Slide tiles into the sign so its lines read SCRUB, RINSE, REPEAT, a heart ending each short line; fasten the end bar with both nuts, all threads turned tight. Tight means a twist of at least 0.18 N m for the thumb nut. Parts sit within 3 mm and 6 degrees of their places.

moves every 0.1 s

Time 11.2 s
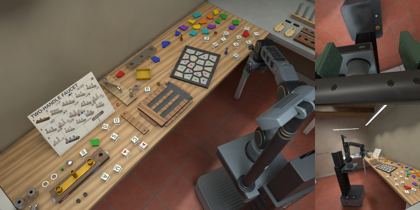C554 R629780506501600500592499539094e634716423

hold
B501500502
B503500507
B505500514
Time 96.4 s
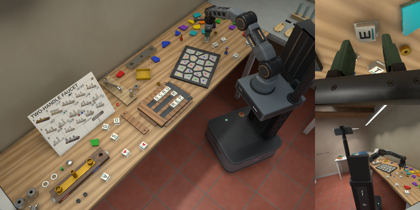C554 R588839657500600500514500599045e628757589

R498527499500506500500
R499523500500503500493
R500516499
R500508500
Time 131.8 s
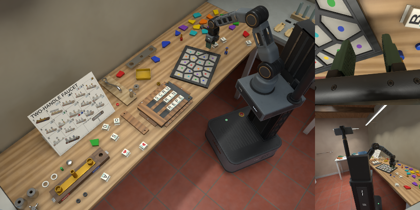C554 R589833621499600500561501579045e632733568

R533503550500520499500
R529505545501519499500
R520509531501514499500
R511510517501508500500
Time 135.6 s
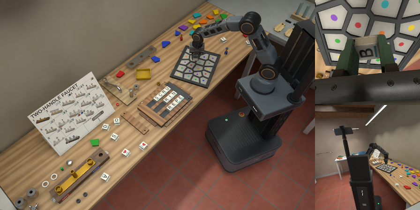C554 R558831587501600500599499488033e621733554

R457501448500519501500
R457500448500519501500
R456500447499518500500
R456501447499518500500
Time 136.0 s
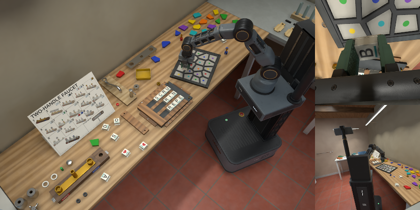C554 R542831568501600500594500465033e611737546

R456501448499519500500
R457503449500518501500
R461511454500517501500
R467520461500515500500
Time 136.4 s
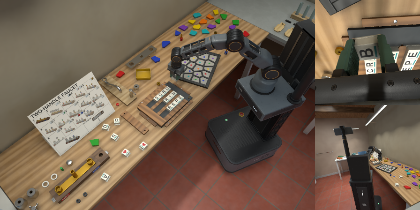C554 R522834545501600501579500439033e600747537

R478522474499512500500
R488518486499507501500
R496509496500503501500
R499503499500501500500
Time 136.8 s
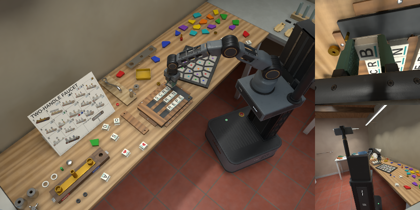C554 R517840539500600500574500432033e595755534

R499500500
hold
R500502501
R503510504
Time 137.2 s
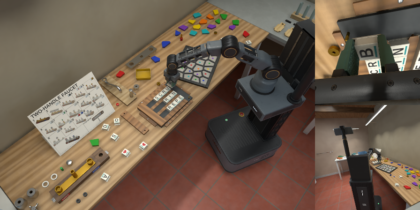C554 R517841539500600500573500432033e595756534

R505518506501500501500
R504518504
R501513500
R498507498
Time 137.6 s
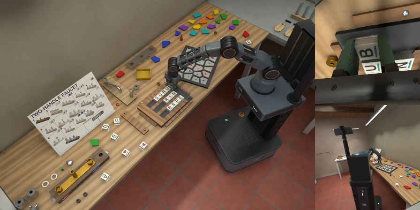C554 R518847541500600501573501432033e594757534

R495503495
R490501489
R485501483
R485501483
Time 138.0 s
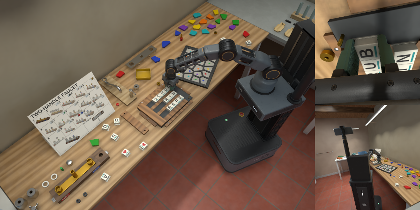C554 R514847536500600501573501432033e592761533

R487500485500500500512
R492500491
hold
hold
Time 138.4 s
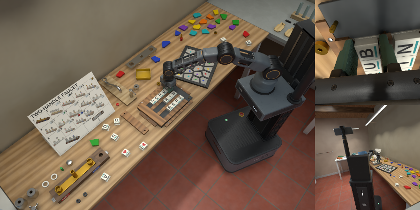C554 R511847533500600501573501432042e590765531

hold
hold
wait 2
R500494500
R500487501
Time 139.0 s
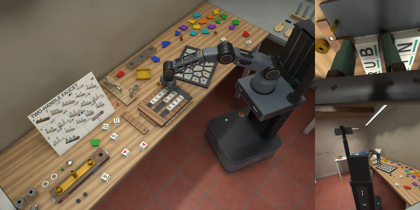C554 R511846533500600501573501432045e590765531

R498476506500504500500
R496470513499509500500
R492473523499512500500
R490482529500513500500
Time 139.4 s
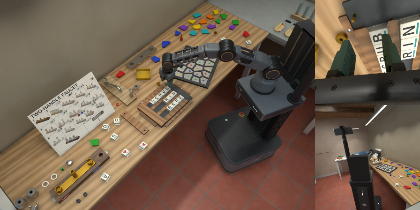C554 R509835540499600500564501423045e591762533

R491492526500510499500
R495498517500506499500
R498500508500503500500
hold
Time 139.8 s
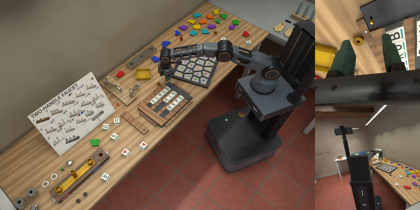C554 R507834546500600500557500418045e590767537

hold
hold
B504500503
B511500507
B520500513
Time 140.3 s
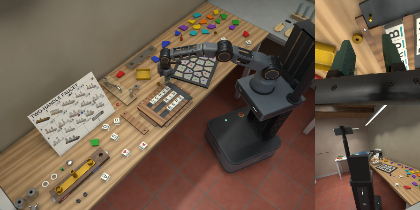C554 R506833544500600500558500418045e588767536

B529500518
B537501524
B544501528
R499500498 B550502531
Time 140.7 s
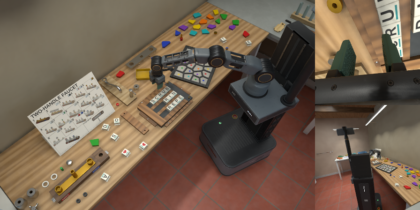C554 R494834530500600500562500422045e575767524

B556502533
B562502537
B566502538
B569503541
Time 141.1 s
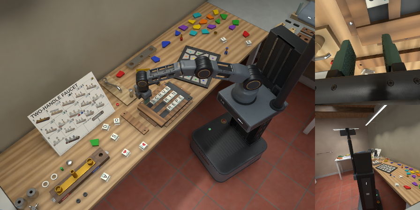C554 R473833501500600500570500428045e554767502

B571503544
B572503543
B573503542
B572503543
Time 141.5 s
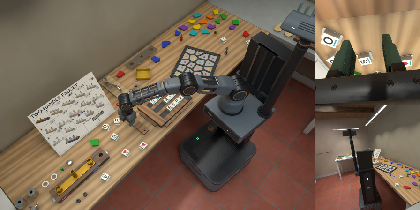C554 R450833457500600500579500439045e531767473

B570503542
B567503540
B563502537
B559502534
